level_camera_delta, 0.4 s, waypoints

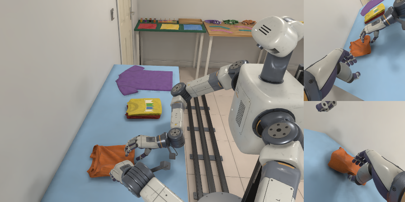R -84 774 712, -61 80 -3, -79 -61 -4, 45, tips 15 17 124, 21 77 126, 4 77 125, -13 77 122, -28 79 109. L -83 684 502, -7 99 12, 47 14 -87, 33, tips 14 -23 124, 21 -71 125, 4 -71 125, -13 -72 122, -28 -73 109. Base. Camera 816, 0 55 84, 100 -1 0

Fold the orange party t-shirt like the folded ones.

R496498500501500488514t500493500i500507500m500507500r500507500l500507500 L500500500500500500501t500500500i500500500m500500500r500500500l500500500 B500500500
